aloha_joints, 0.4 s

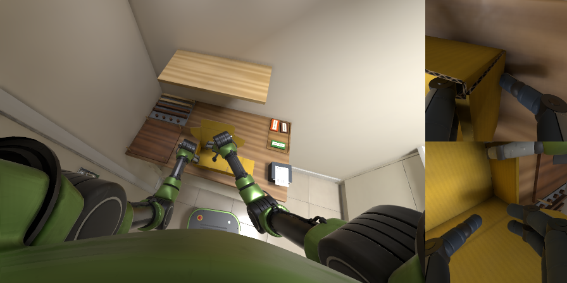R joints -32 9 84 -8 -88 -40, 511 78 131, 30 55 -78, 15 78 61, 30, tips 0 -26 147, 12 21 146, -12 21 147. L joints -5 -1 80 -21 -74 -86, 460 177 24, 4 -34 -94, 15 93 -33, 3, tips 0 11 143, 12 -9 146, -12 -9 146. Torso joints 843. Base. Head 8 61. Camera 98 9 981, 48 7 -88, 14 -99 0
[-0.096, -0.016, 1.395, -0.375, -1.298, -1.495, 0.03, 0.000, 0.011, 0.143, 0.012, -0.009, 0.146, -0.012, -0.009, 0.146, -0.556, 0.155, 1.462, -0.143, -1.544, -0.703, 0.24, 0.000, -0.026, 0.147, 0.012, 0.021, 0.146, -0.012, 0.021, 0.147, 0.843, 0.000, 0.000, 0.000, 0.137, 1.065]

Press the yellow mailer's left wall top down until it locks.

[-0.095, -0.015, 1.391, -0.375, -1.296, -1.495, 0.00, 0.000, -0.013, 0.129, 0.012, 0.010, 0.136, -0.012, 0.011, 0.136, -0.500, 0.105, 1.535, -0.421, -1.725, -0.907, 0.22, 0.000, -0.023, 0.146, 0.012, 0.021, 0.147, -0.012, 0.021, 0.147, 0.843, 0.000, 0.000, 0.000, 0.137, 1.065]
